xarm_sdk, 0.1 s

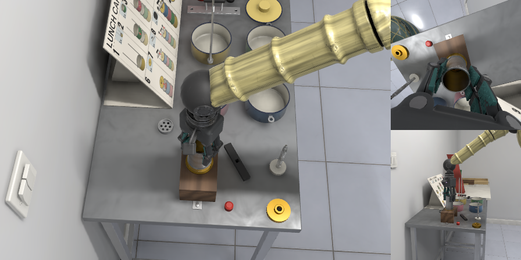R 739 -282 156, 1 1 -100, 86 -51 0, 49. Base. Camera 700 206 1157, 5 -47 -88, -99 -12 1
arm.set_servo_cartesian([738.6, -282.1, 156.5, 180.0, -0.6, 59.4])
arm.set_gripper_position(371)
base.move(0.0, 0.0, 0.0)

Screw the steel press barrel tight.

arm.set_servo_cartesian([738.8, -282.6, 157.3, 179.7, -0.2, 32.9])
arm.set_gripper_position(296)
base.move(0.2, 0.0, 0.0)
